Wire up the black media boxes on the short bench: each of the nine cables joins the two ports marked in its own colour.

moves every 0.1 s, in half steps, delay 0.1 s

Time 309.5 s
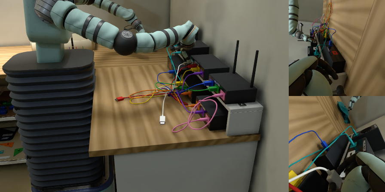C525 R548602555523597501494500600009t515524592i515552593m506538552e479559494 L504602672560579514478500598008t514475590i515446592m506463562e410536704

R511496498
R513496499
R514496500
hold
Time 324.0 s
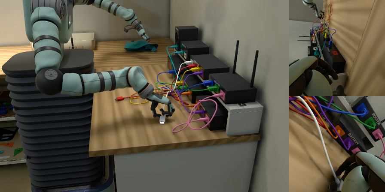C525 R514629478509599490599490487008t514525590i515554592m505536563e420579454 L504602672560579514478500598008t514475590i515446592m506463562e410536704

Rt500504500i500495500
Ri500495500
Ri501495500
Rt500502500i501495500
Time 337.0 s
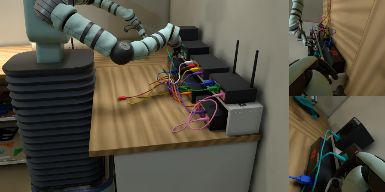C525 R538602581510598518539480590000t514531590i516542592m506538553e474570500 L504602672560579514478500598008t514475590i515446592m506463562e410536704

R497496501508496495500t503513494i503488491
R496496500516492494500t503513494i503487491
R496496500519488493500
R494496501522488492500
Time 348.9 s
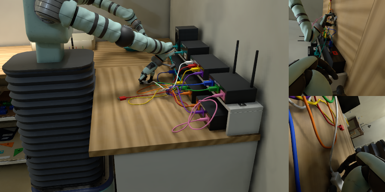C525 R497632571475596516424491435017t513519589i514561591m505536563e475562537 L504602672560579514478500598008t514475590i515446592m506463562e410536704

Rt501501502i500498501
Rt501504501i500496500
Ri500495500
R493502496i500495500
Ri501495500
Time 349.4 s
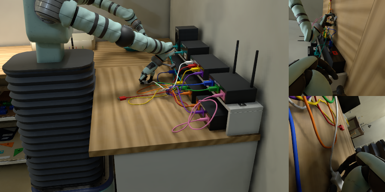C525 R497632571475596516424491435014t513521589i514558591m505536563e475562537 L504602672560579514478500598008t514475590i515446592m506463562e410536704

Ri501495500
Rt502502501i501495500
Rt501502500i500496498m500500499
Rt502512496i502488493m500500498
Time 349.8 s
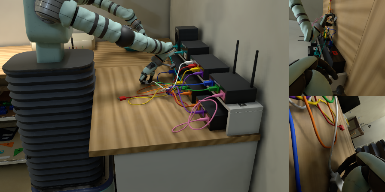C525 R497632571475596516424491435010t513522589i515553592m505536563e475563537 L504602672560579514478500598008t514475590i515446592m506463562e410536704

Rt503521490i504480486m500500497
Rt504523488i505478484m500500497
R493498496t505525487i506476483m500500497
R493492496i505476483m500500497
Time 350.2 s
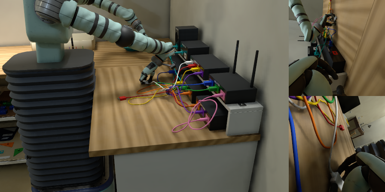C525 R497632571475596516424491435008t513524590i515553592m505537560e475563537 L504602672560579514478500598008t514475590i515446592m506463562e410536704

R495484497t505524486
R497474498t504523486i505478484m500500497
R497466498t503520488i504481487
R495466497t501516491i503485491m500500498
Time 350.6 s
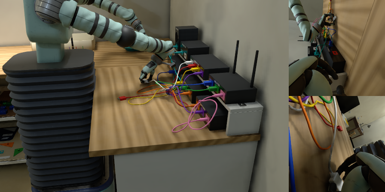C525 R497629571475596515424490435008t514524591i515552592m505537557e477562534 L504602672560579514478500598008t514475590i515446592m506463562e410536704

R496478495t501513493i503487493m500500498
R498490496m500500498
Rt501512494i501487493m500501498
Rt501511494
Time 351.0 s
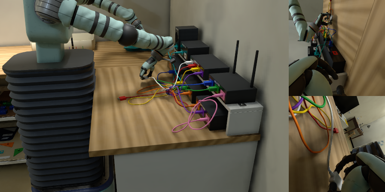C525 R497625571475596515424491435008t514524591i520552593m505537554e479560531 L504602672560579514478500598008t514475590i515446592m506463562e410536704

hold
hold
R501466498500508500500
R506438502501520498500
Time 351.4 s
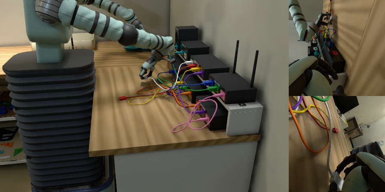C525 R497625571475596515424490435008t513524591i517553593m505538553e479560531 L504602672560579514478500598008t514475590i515446592m506463562e410536704

R515438507503538499500t503512494i501486492
R523452512504556500500t503515492i502484490
R526462515504566500500t503518490i501482488
R526468515503568499500t503520488i502480486
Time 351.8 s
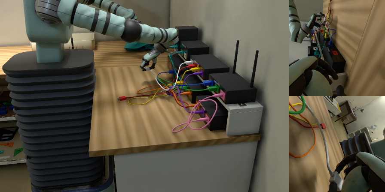C525 R500613573481595523409492459008t514524591i517553593m505538553e483554523 L504602672560579514478500598008t514475590i515446592m506463562e410536704

R526472515503566499500t503523486i505478484
R526476515503566499500t503525484i505476482
R526476515503566499500
R526476515504566498500
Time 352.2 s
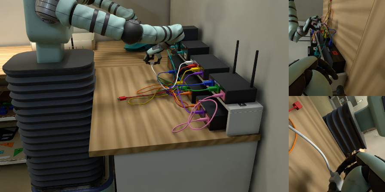C525 R507607577495595530401493509009t515524591i515553592m505538553e483554514 L504602672560579514478500598008t514475590i515446592m506463562e410536704

R526476515502566497500
R527476513502566497500
R529474514502566497500
R529476514502566497500
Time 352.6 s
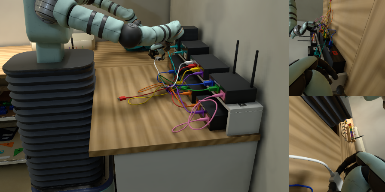C525 R514603581513595529417494556008t515524591i515553592m505538553e482555503 L504602672560579514478500598008t514475590i515446592m506463562e410536704

R529478514502566497500
R531480511502566497500
R536484507501566498500
R542488501501564498500
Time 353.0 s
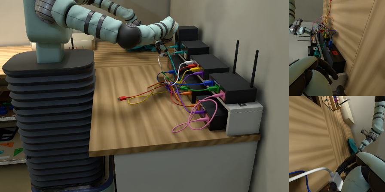C525 R522599584528594519455495589008t514524591i515553592m505538553e482553496 L504602672560579514478500598008t514475590i515446592m506463562e410536704

R555502488501558498500
R566516478501548498500
R560516484498530499500
R545508493498512499500
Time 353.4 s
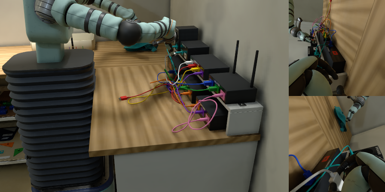C525 R535599582534594506496495600008t514524591i515553593m505538553e483550496 L504602672560579514478500598008t514475590i515446592m506463562e410536704

R525502497
hold
Rt504525482
hold
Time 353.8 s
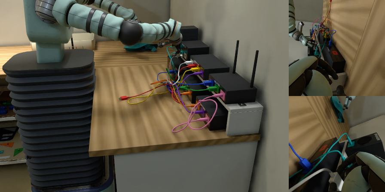C525 R541601581534594504501496600008t514524591i515553592m505538553e483551499 L504602672560579514478500598008t514475590i515446592m506463562e410536704

hold
hold
R498498499498496503500
R500496500496492507500
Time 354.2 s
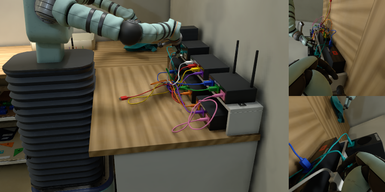C525 R541601581534594504501496600008t514524591i515553593m505538553e483551499 L504602672560579514478500598008t514475590i515446592m506463562e410536704

R500496500496490507500
R499496502496488507500
R497496501496490507500
R497496501497494505500
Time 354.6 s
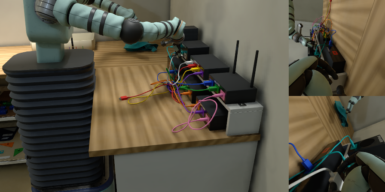C525 R541601582529596503493499600008t514525591i515553593m505538553e484550503 L504602672560579514478500598008t514475590i515446592m506463562e410536704

hold
hold
hold
R500492496498500499500t503521485i504479486m500501499
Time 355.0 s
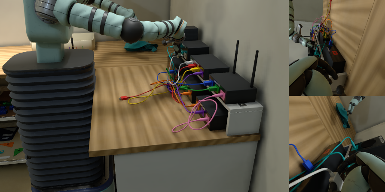C525 R541601582527596502491500600008t514525591i515553593m505538553e484550505 L504602672560579514478500598008t514475590i515446592m506463562e410536704

R504490493497502498500t502517489i503483490m500501498
R503492495497502498500t501512491i502487493
R502494497t501512492
R502496497m500500501
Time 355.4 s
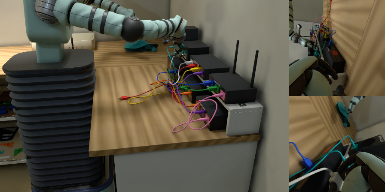C525 R542600581528596500491502600009t514525591i515553593m505539551e485549505 L504602672560579514478500598008t514475590i515446592m506463562e410536704

R503496499
R506498502t501511493i502487493
R509498501t501514492i502484492m500499501
R512498500t501516490i502482489
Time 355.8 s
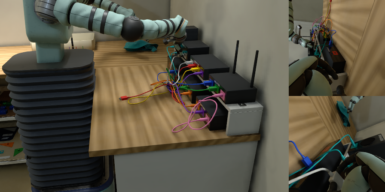C525 R543600581528596500491502600009t515525590i516553593m505539552e485549506 L504602672560579514478500598008t514475590i515446592m506463562e410536704

R513500501t502518489i502480487
Rt502520487i501479485
Rt502522485i502476483
Rt503524484i505475482
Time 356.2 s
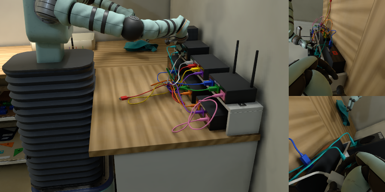C525 R545600582528596500491502600008t515525590i515553593m505538552e485549509 L504602672560579514478500598008t514475590i515446592m506463562e410536704

hold
Rt501519488i503480487
Rt500507497i501492497
Rt500499500i501500500
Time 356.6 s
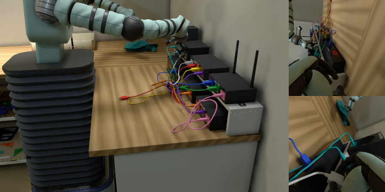C525 R545600582528596500491502600008t514525591i515554594m505538552e485549509 L504602672560579514478500598008t514475590i515446592m506463562e410536704

R498498499t500498500i500501500
R496498500t500497500i500502500
R489500498507498500500t500497500i500502499
R482500495514494500500t500494501i499507499m500500502
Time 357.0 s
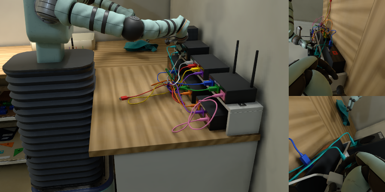C525 R545601582528596501491502600011t514523591i515556594m505538552e485549509 L504602672560579514478500598008t514475590i515446592m506463562e410536704

R477500495517492499500t500493500i499507498m500499505
R477502495516492501500i499504498m500498506
Rt500500499i499500499m500499506
R494498498m500500505
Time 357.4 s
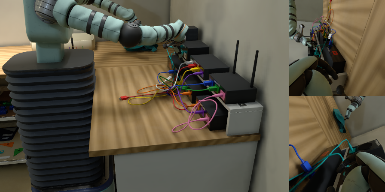C525 R541602582528595513486490599021t514516591i514562592m505536558e483554503 L504602672560579514478500598008t514475590i515446592m506463562e410536704

hold
hold
R498496496503500499500t500502500i500497500
Rt500504500i500495500m500500501
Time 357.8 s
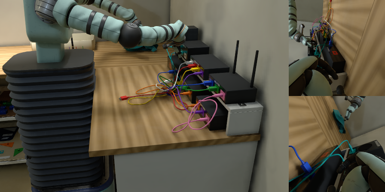C525 R541602582527595514486490599018t514518590i514561592m505536562e483554503 L504602672560579514478500598008t514475590i515446592m506463562e410536704

R499496497500500500500t500504500i500495500
Rt500504500i500495500
Ri501495500
R497498498i501495500
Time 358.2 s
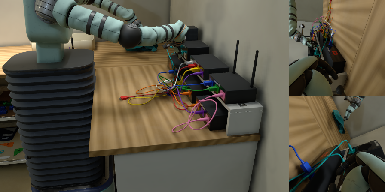C525 R541601582527595514486490598011t514522590i514555592m505536562e482554503 L504602672560579514478500598008t514475590i515446592m506463562e410536704

Rt501502500i501495500
Rt500503500i500495500
Rt500504500i500495500
Rt500504500i500495500
